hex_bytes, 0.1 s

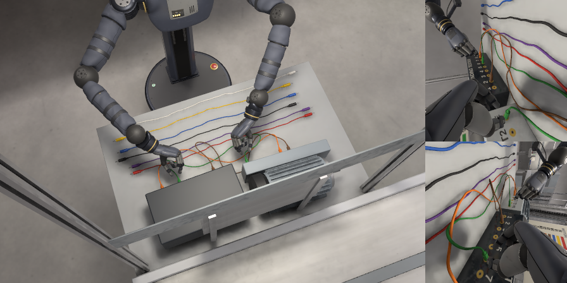R -170 1607 526, 22 64 -73, 94 5 33, 8, tips 15 31 124, 15 63 126, 6 44 74, -10 40 66, -21 39 60. L 105 1606 615, 27 65 -72, 95 -5 31, 8, tips 15 -31 124, 15 -63 125, 7 -44 74, -10 -40 66, -21 -39 60. Base. Camera 1688, -1 93 38, 100 2 0

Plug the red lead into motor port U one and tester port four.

8017AF7C689E7F2894EA38008008008008008008008008008008008008008008007FE8AA7D076B7EF770EA8800800800800800800800800800800800800800800800800800800
